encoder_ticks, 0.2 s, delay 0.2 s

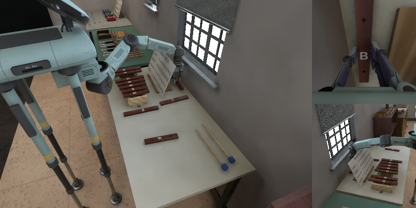R joints -40 111 121 71 58 71 84, 844 109 29, 0 0 -100, -97 23 0, 31. Torso joints 605. Base. Camera 74 -911 819, 38 67 -63, 87 -50 -1
1594,3314,3424,2852,2703,2852,3007,31,605,0,0,2048

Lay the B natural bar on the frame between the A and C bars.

1560,3318,3285,2831,2760,2978,2993,0,604,0,0,2048
